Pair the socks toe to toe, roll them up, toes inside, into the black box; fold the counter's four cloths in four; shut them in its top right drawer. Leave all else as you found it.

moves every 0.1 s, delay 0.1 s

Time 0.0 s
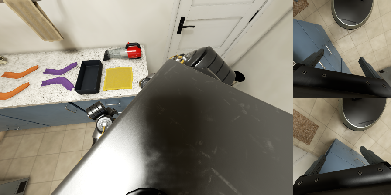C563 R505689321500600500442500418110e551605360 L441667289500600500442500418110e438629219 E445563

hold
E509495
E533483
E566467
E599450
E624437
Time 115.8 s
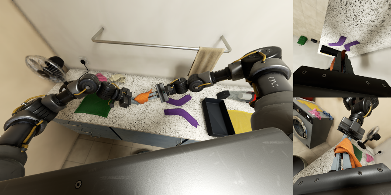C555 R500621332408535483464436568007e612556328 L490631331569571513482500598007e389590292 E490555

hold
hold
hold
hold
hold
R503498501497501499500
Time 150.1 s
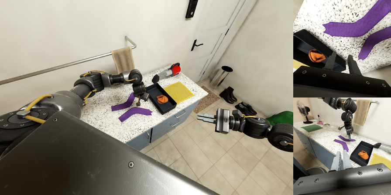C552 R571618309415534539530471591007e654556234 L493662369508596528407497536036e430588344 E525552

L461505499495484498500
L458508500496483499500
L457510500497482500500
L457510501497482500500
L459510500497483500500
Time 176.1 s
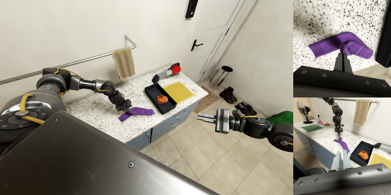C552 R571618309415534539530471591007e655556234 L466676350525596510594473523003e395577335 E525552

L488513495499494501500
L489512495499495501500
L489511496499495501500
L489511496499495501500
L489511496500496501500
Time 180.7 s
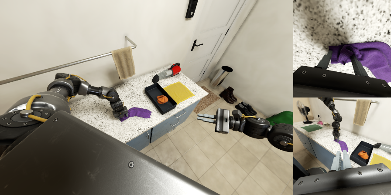C552 R571618309415534539530471591007e654556234 L452694344503600502591496541060e401585335 E525552

hold
L500503500499500500500
hold
hold
L501503500500500500497
L503503501
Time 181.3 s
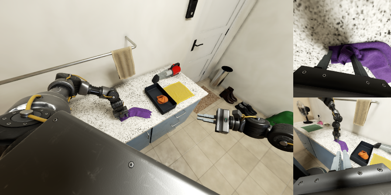C552 R571618309415534539530471591007e654556234 L452694344503600501591497542060e402585336 E525552

L504502502
L504502502500500500497
L504503502
L504502502500500499497
L505502502
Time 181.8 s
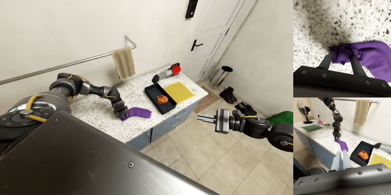C552 R571618309415534539530471591007e654556234 L453694345503600502591497542054e403586336 E525552

L504503502500500500497
L505502503
L505502503500500500497
L505503502
L504502502500500500497
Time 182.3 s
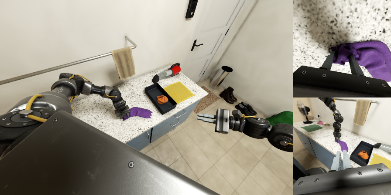C552 R571618309415534539530471591007e654556234 L455694346503600502591497541045e405586337 E525552

hold
L500503500500500500497
L500503500
L499502500500500500497
hold
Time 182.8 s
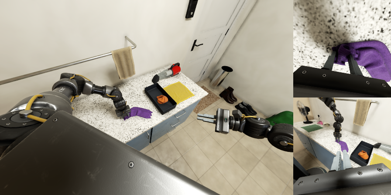C552 R571618309415534539530471591007e654556234 L456694346503600502591496542039e406586337 E525552

L499503500499500500497
hold
L499502499500500501497
hold
L499503500500500500492
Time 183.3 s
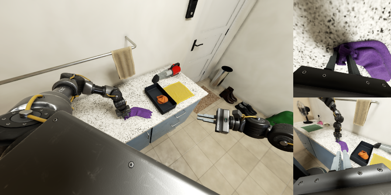C552 R571618309415534539530471591007e654556234 L457694346503600502591496542031e406586337 E525552

hold
L498502499499500500492
hold
L498502500500500501493
hold
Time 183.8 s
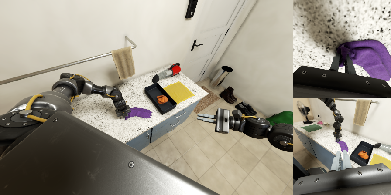C552 R571618309415534539530471591007e654556234 L457694346504600502591496542016e405586337 E525552

L498502499500500501496
hold
hold
R500500501496501502500 L500499500499500500500
R500500502492503504500 L501496500500500499497
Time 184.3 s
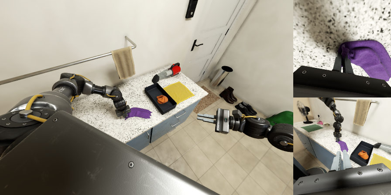C552 R571618309415534539530471591007e654556234 L456694346503600502591496542006e406586337 E525552

R500501502490504505500 L502494501
R500501501490504505500 L502493501500500499500
R501500501490504506500 L502492501500500498500
R501500502489504506500 L503492501
R500500502488504506500 L503492501501499498500
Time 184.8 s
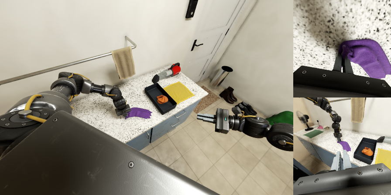C552 R572618310414533539537489592007e654558234 L457691346505600502591494542006e404585337 E525552

R499501502488504506500 L504491501
R500501502487505507500 L503490501500499498500
R501500502487505507500 L503490501500499498500
R501500502486505508500 L503490501501499498500
R500501502486505508500 L504489501501500498500
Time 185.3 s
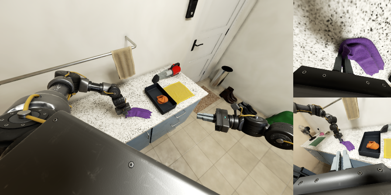C552 R572618311413532538545516588007e654560234 L459686347508600503590491543006e402582337 E525552

R500501502485505508500 L504489501500500498500
R501501503484506508500 L504489501500499498500
R501501503484506508500e499503502 L504489501501499498500
R501500503485506508500 L504489501501499498500
R500500502486505508500 L504489501500499498500
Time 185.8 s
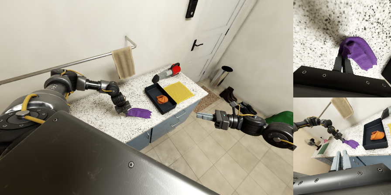C552 R572619313412530538548549573007e654562234 L461679348512599505589487544006e400579337 E525552

R500501502486505508500 L504489501500499498500
R501501502486505507500 L505489501500498497500
R501501502486505507500 L506490501500498497500
R501500503486505507500 L505491501500498497500
R500500503487505507500 L504491500500498498500
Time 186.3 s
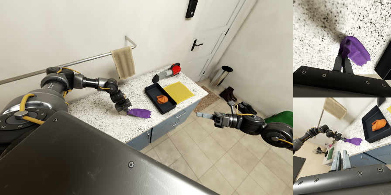C552 R572619314412528539546570554007e653564234 L464674348516599505587484546006e398577337 E525552

R500500502488504506500 L504492500500498498500
R500501501489504506500 L505492500500498498500
R501501502490504506500 L505492500500498497500
R501500502490504505500e500500500 L504493501500498498500
R500500501490504505500 L503493501500498498500
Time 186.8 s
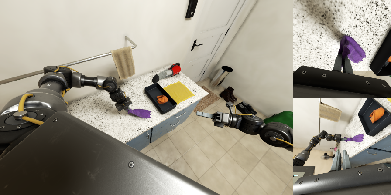C552 R573619315412526540541585534007e653567233 L466669348519598506585480549006e397575337 E525552

R500500501491503505500 L503494501500498498500
R500500501495502503500 L502496500
hold
hold
hold
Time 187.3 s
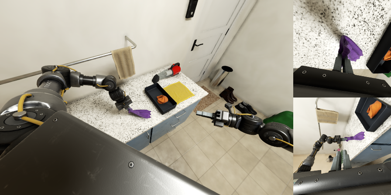C552 R573619316412526541536591521007e653567234 L467667349521597507583478551006e396574337 E525552

hold
hold
hold
L500500500
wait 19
R499502501493501504540 L504493500499497498500
R498504503486503507540 L508486501498495495500
R497504504484504509540 L510482502498494494500e495490500
R496504503484504509540 L511482501498494494500
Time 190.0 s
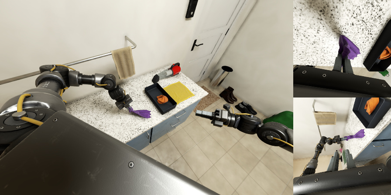C552 R572621316412525540531595508028e652568234 L469663349525597506579476556006e396573336 E525552

R496505503483504509534 L510483501498494495500
R497504504483504509500 L510483501498494495500
R497504503484504509500 L510483501498494495500
R497504503484504509500 L510483501498494494500
R497504503484503509500 L510484501497494495500
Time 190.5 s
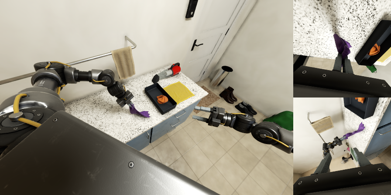C552 R570623318411522539514596477069e651573236 L475654350534594506570471565006e394570336 E525552

R497504504483503509500e497505504 L509485501496493496500
R497504504483504509500e497505504 L509487501495491497500
R497504504484504509500 L509489501494491497500
R497504503484504509500 L509489501494491497500
R497504503484504509500 L509489501494491497500
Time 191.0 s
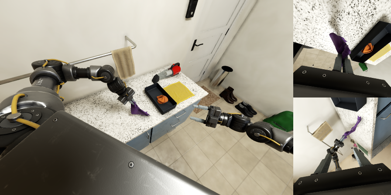C552 R569625320410519538496585448069e649577238 L480647350539592504558472577006e394567337 E525552

R497504503484504509500 L509489500494491497500
R497504504484504509500 L509489500494491498500
R497504504484504509500 L508489501494491498500
R498504504483504509500 L509489501494491498500
R498504504483504509500 L509489501494490497500
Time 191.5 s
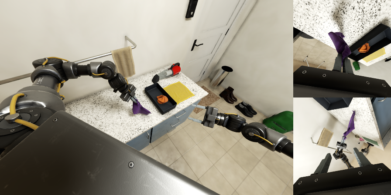C552 R567627322410516540479564426069e647582238 L484641351543590501543479588006e396566338 E525552

R497504504484504509500 L509489501494490497500
R496505503484503508500 L508489501493491497500
R497504504484503508500 L509488501494491497500
R497504504484503509500 L509489501494491498500
R497504503484502509500 L509489501494491498500
